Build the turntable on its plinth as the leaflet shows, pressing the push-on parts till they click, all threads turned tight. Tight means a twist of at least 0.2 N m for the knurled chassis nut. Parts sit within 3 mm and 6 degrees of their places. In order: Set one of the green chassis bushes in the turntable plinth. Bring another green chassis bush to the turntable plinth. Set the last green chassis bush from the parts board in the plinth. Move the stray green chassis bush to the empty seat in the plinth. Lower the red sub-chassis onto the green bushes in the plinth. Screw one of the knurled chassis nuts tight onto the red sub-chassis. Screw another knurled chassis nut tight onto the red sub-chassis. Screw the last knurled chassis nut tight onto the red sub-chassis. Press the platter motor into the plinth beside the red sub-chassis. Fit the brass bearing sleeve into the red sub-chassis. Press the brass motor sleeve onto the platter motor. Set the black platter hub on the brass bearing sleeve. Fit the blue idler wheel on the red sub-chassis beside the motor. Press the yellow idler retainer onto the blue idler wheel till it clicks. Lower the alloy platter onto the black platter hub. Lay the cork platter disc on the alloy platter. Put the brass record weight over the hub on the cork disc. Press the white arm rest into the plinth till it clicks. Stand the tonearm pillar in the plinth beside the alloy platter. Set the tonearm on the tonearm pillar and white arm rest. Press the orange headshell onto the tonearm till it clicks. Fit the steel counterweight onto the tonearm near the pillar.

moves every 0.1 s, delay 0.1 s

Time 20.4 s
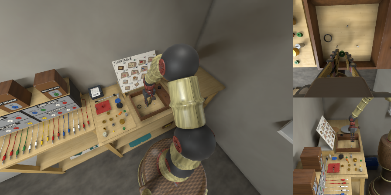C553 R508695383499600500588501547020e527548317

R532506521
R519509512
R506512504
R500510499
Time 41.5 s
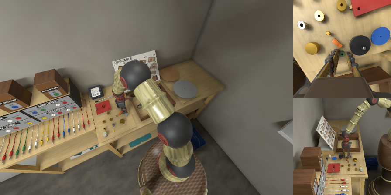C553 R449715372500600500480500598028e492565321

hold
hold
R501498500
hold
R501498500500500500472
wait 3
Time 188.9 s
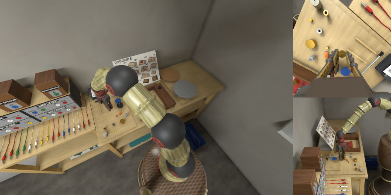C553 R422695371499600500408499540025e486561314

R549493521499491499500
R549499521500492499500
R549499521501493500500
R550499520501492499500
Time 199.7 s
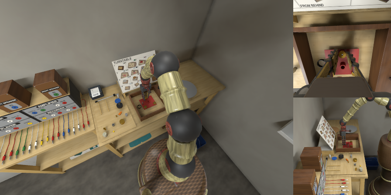C554 R497707405501600500578499562031e518564334

R501498499500448501500
R501498499500448500500
R501498500500447500500
R500498500500447500500
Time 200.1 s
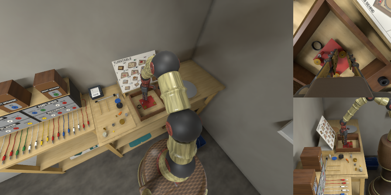C553 R497707405500600500510500599031e519564334

R500498499500448500500
R500499498500448500500
R501499499500447501500
R501498499500459501500
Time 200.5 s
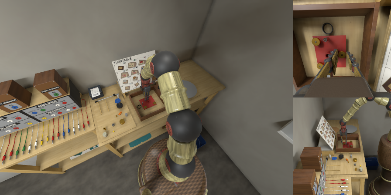C553 R497707405500600500436500577031e519564334

R501498499500481500500
R501498499500495500500
hold
hold
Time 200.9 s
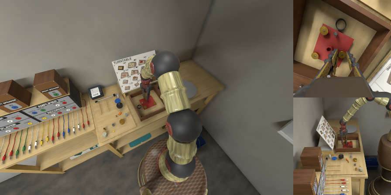C553 R497707405500600500418500557031e519564334

R500499499500501500490
hold
hold
R501498499
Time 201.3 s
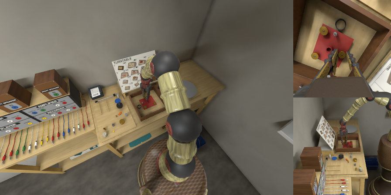C553 R497707405500600500418500557031e519564334

hold
hold
hold
hold
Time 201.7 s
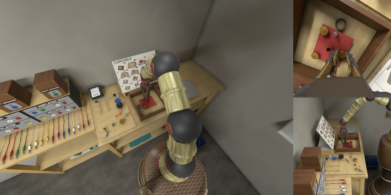C553 R497707405500600500418500557026e519564334

R500498499500500500494
hold
R501498499500511500500
R501498499500532500500
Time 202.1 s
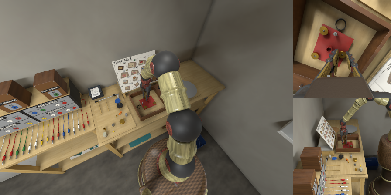C554 R497707405500600500419500559025e519564334

R501498499500548499500
R501498499500552499500
R501498499500552500500
R501498499500553500500
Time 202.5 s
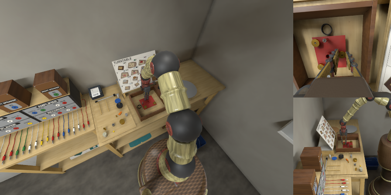C554 R497707405500600500475500597025e519564333

R501498499500553500500
R501498499500553500500
R501498498500553499500
R500498498500552499500
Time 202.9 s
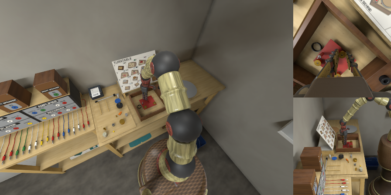C554 R497707405500600500552500585025e519564333

R500498498500552500500
R500498498500553500500
R500498498500553500500
R500498498500552500500
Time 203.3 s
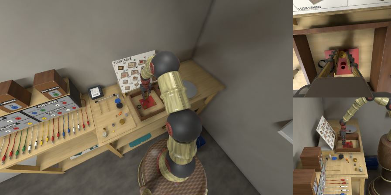C554 R497707405500600500597500523025e518564333

R500498498500552499500
R500499498500553499500
R500499498500553500500
R500499498500553500500
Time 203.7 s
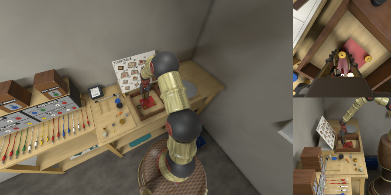C554 R497707405501600500584499446025e518564334

R500499498500553500500
R499499498500552500500
R499499499500552499500
R499499499500553499500
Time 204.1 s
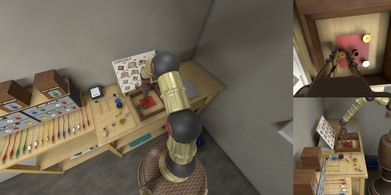C554 R497707405500600500521499402025e518564334

R499499499500553500500
R499499499501552500500
R499499499501552500500
R500499499500553500500
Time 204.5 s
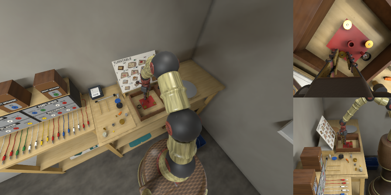C553 R497707405501600500446500416025e518564334

R500499499500541500500
R500499499500520500500
hold
hold
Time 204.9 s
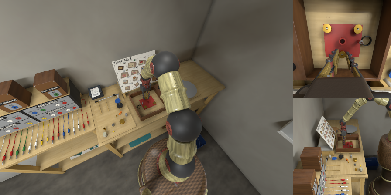C553 R497707405500600499413500451025e519564334

R500499499500500500510
R500499499500500500506
hold
hold
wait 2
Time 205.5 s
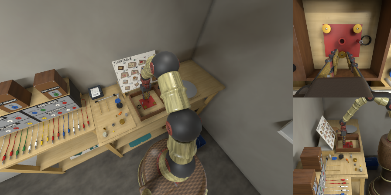C553 R497707405500600499413500451032e519564334

R501498499501496500500
R501498499500478500500
R500498499500458500500
R500498500500449501500
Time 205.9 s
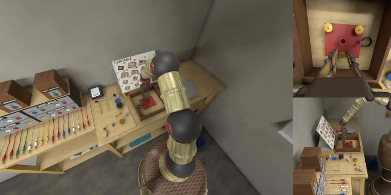C553 R497707405500600499426500432031e518564334

R501498499500448501500
R501498499500448500500
R501498499500447500500
R500498499500447500500
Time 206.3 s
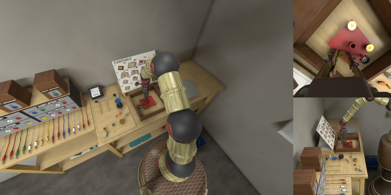C554 R497707405501600500496500400031e518564334

R501498499500448500500
R501499499499448500500
R501499499499447501500
R500498500500447501500
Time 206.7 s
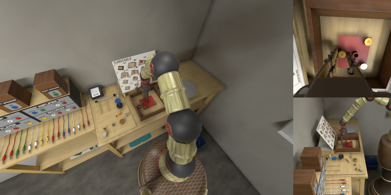C553 R497707405501600500569499427031e518564334

R501498499500448500500
R501498499500448500500
R501499499500447501500
R501498499500447501500
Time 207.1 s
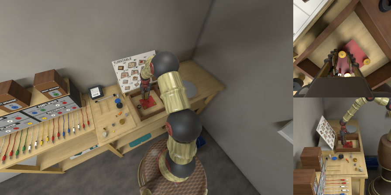C553 R497707405501600500600499498031e519564334

R501498499500448500500
R500498499500448500500
R500499499500447500500
R500499499500447500500
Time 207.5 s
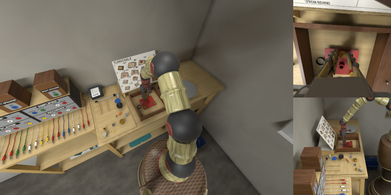C553 R497707405500600500572500570031e519564334

R501499499500448500500
R501498499500448501500
R501498499500447501500
R501498500500447500500
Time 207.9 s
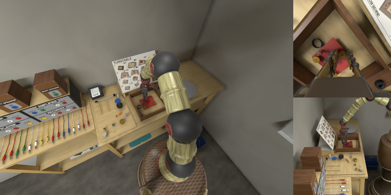C553 R497707405500600500501500600031e519564334

R500498500500448500500
R500498499500448500500
R501499499500451500500
R501499499500469500500
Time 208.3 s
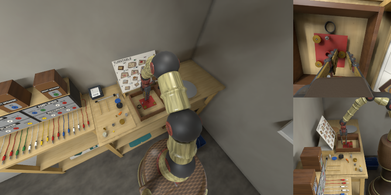C554 R497707405500600500430500571031e519564334

hold
R500498499
hold
R501498499500500500490
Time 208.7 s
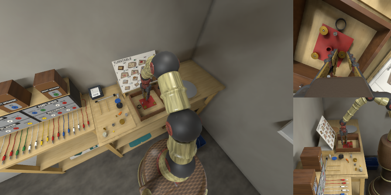C553 R497707405500600500418500557031e519564334

hold
hold
hold
hold
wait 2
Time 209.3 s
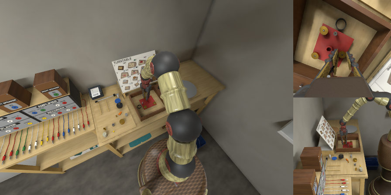C554 R497707405500600500418500557026e519564334

hold
R500498499500500501494
hold
R500498499500503500500
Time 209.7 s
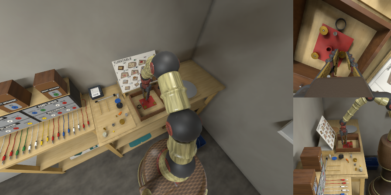C554 R497707405500600500418500557025e519564334

R500499499500522500500
R500499499500542500500
R500499499500551500500
R500499499500552500500
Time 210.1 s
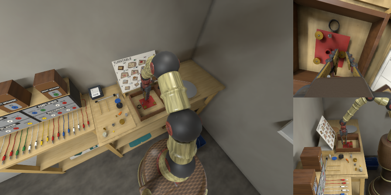C553 R497707405500600500448500586025e519564334

R500499498500552499500
R500499498500553499500
R500499498500553500500
R500499498500553500500
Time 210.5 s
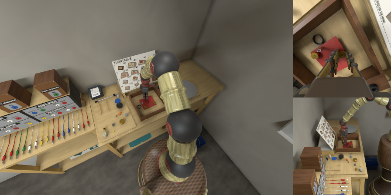C554 R497707405500600500525500597025e518564334

R500499498501553500500
R500499498501552500500
R500499498500552500500
R500499499500553500500
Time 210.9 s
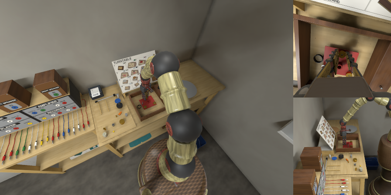C554 R497707405500600501586499550025e518564333

R500499499500553500500
R500499499500552500500
R500499499500552500500
R500499499500553499500
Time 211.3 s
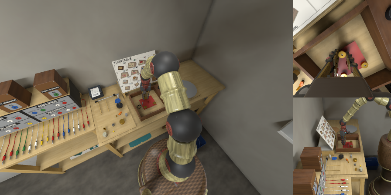C553 R497707405500600500597500474025e518564334

R500499499500553499500
R500499499500553500500
R500499499501553500500
R500499499501552500500
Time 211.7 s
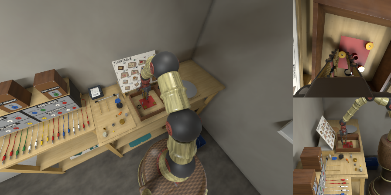C553 R497707405500600499549499413025e518564334

R500499499500552500500
R500499499500553500500
R500499499500553500500
R500499499500553499500
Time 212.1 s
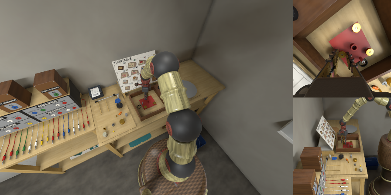C553 R497707405500600499472499404025e518564334

R500499499500552499500
R500499499501549500500
R500499499501531500500
hold
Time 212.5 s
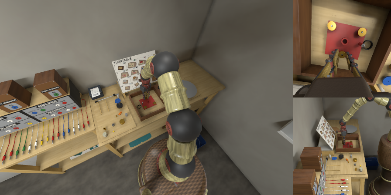C553 R497707405500600500415500447025e518564334

hold
R500499499500500500500
R500499499500500500510
R500499499500500500506
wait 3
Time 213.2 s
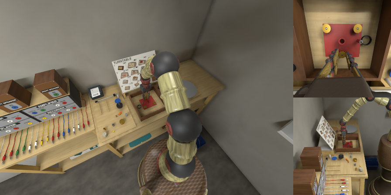C553 R497707405500600499413500450025e518564334

hold
R501498499500496500500
R501497499500478500500
R501498499500459500500
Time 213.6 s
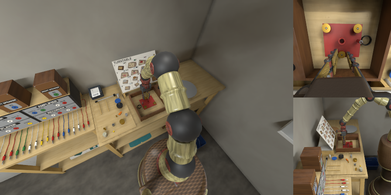C554 R497708405500600499417500445031e519564334

R501498500500449501500
R501498499500447501500
R501498499500448500500
R500499499500448500500
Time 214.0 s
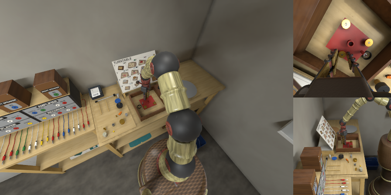C554 R497707405500600500477500403031e518564334

R500499499500447500500
R501498499500447500500
R501498499500448501500
R501498499499448501500
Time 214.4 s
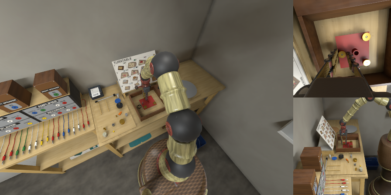C554 R497707405501600500553500415031e519564334

R501498499500447500500
R500498500500447500500
R500499499500448500500
R501499499500448500500
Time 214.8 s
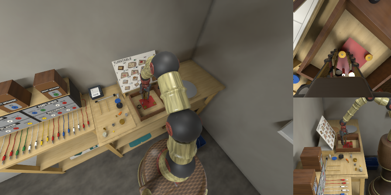C553 R497707405501600500598499478031e518564334

R501498499500447500500
R501498499500447501500
R501498499500448501500
R501499499500448500500
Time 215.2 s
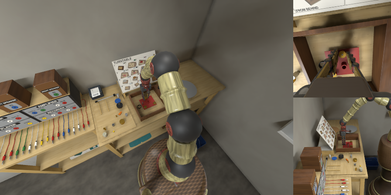C553 R497707405500600500584500554031e519564333

R500499500500447500500
R500499499500447500500
R501498499500448500500
R501498499500448500500
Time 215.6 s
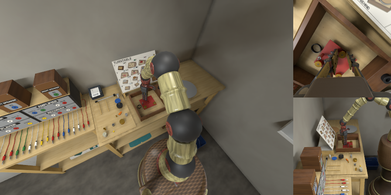C554 R497708405500600500520500598031e519564333

R501498499500447500500
R500498499500447500500
R500498499500448501500
R500498500500452501500
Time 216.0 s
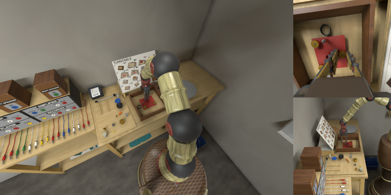C553 R497707405500600500444500583031e519564334

R501499500500469500500
R501499499
hold
hold
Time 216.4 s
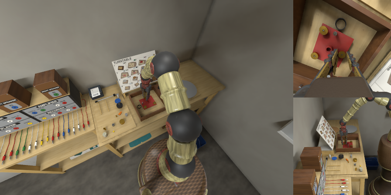C554 R497708405500600500418500557031e519564334

R501498499500500500490
hold
hold
hold
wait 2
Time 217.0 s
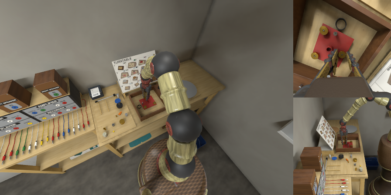C554 R497707405500600500418500557026e519564334

hold
hold
R501498499500504500494
R501498499500522500500
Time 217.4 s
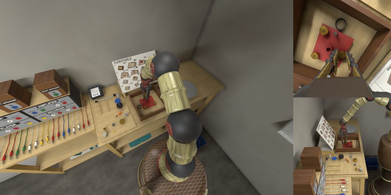C554 R497707405500600500418500558025e519564334

R501498499500542500500
R501498499500551500500
R500498499500552500500
R500498498500552499500
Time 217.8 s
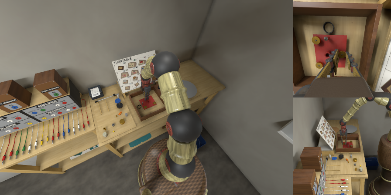C554 R497707405500600500467500594025e519564334

R500498498500552499500
R500498498500553500500
R500498498500553500500
R500498498500553500500
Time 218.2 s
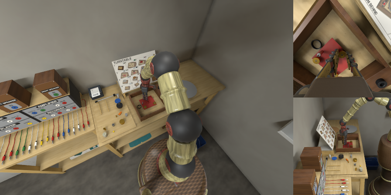C554 R497708405500600500544500590025e518564333

R500498498500553500500
R500498498501552500500
R500498498501552499500
R500498498500553499500
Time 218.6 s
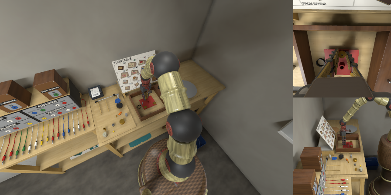C554 R497708405500600501595500532025e518564333

R500498499500553500500
R500499499500552500500
R499499499500552500500
R499499499500553500500
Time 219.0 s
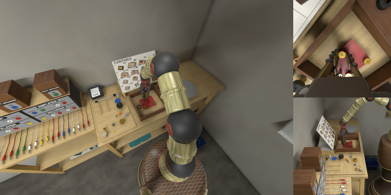C553 R497708405501600500590499455025e518564334

R499499499500553500500
R500499499500553500500
R500499499500553499500
R500499499500552499500
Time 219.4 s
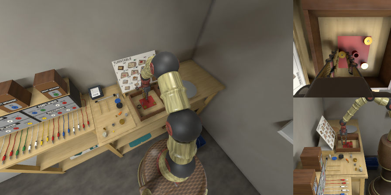C553 R497708405500600500530500405025e518565334

R500499499500552500500
R500499499501553500500
R500499499501553500500
R500499499500552500500
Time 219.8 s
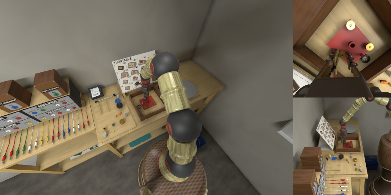C553 R497708405500600499454500411025e518565334

R500499499500549500500
R500499499500531500500
R500499499500511500500
hold
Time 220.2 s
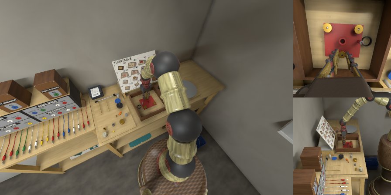C553 R497708405500600499413499450025e519565334

hold
R500499499500500500510
R500499499500500500506
hold
hold
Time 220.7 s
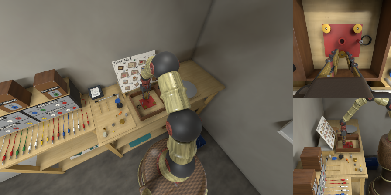C553 R497708405500600499413499451030e518565334

R501498500500496500500
R501497499500478500500
R501498499500458500500
R501498499500449500500
